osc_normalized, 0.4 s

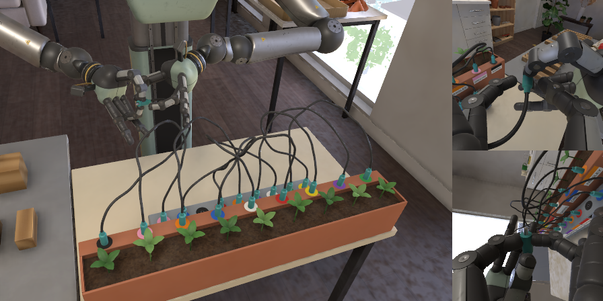R 479 -176 266, 85 53 -8, 7 -27 -96, 7, tips 0 -14 128, 23 87 141, 0 10 130, -23 78 145. L 463 -163 267, 51 -83 -21, -84 -54 8, 27, tips 0 23 145, 23 -103 129, 0 -22 146, -23 -103 129. Base. Camera 1162 -278 711, -70 32 -64, 36 93 7

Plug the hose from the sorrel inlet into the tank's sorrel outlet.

[0.000, 0.000, 0.000, 0.000, 0.000, 0.000, 1.00, 0.000, 0.000, 0.000, 0.000, 0.000, 0.000, 0.000, 0.000, 0.000, 0.000, 0.000, 0.000, 0.001, 0.005, -0.005, 0.000, 0.000, 0.000, 0.73, 0.000, -0.035, -0.001, 0.000, 0.000, 0.000, 0.000, 0.040, -0.002, 0.000, 0.000, 0.000, 0.000, 0.000, 0.000]
